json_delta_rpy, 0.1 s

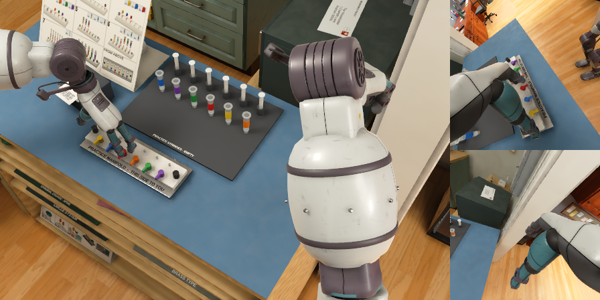R 792 -155 494, 0 0 -100, 100 0 0, 119, tips 21 -14 152, 30 130 154, 6 130 155. L 544 414 92, -9 25 -96, -31 91 26, 119, tips 21 14 152, 34 -130 154, 6 -144 154. Base. Camera 285 -440 1189, 36 44 -82, 76 -65 -2

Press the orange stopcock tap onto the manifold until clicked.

{"left": {"position": {"x": 1.7, "y": -6.7, "z": -0.5}, "rotation": {"roll": 0.0, "pitch": 0.2, "yaw": 0.0}, "middle": {"middle_x": 0.5, "middle_y": 1.0, "middle_z": -0.1}}}
